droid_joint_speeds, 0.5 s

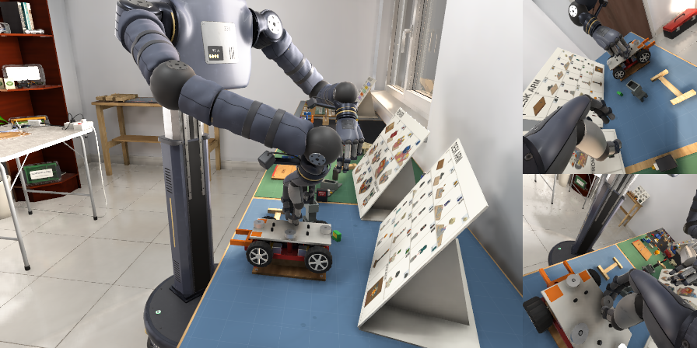R joints 66 18 -87 50 108 -90 -120, 521 -121 853, 0 0 -100, -85 52 0, 16, tips 15 34 123, 24 64 125, 7 65 125, -10 40 60, -21 40 54. L joints 17 46 -35 116 51 -62 -6, 449 169 895, 0 0 -100, -67 74 0, 37, tips 14 -20 125, 23 -73 125, 7 -73 125, -10 -40 66, -21 -39 59. Torso joints 780. Base. Camera 996 -686 1216, -68 66 -33, 70 72 0

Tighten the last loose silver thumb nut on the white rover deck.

[-0.21, 0.64, 0.12, 0.95, -0.19, 1.23, 1.84, 0.99, -0.001, -0.014, 0.008, 0.002, 0.010, 0.004, -0.001, 0.009, 0.004, 0.000, 0.002, -0.003, -0.001, 0.003, -0.004, 0.00, 0.00, 0.00, -0.01, 0.00, 0.00, -0.01, 0.61, 0.000, 0.000, 0.000, 0.000, 0.000, 0.000, 0.000, 0.000, 0.000, 0.000, 0.000, 0.000, 0.000, 0.000, 0.000, 0.001, 0.000, 0.000, 0.000]
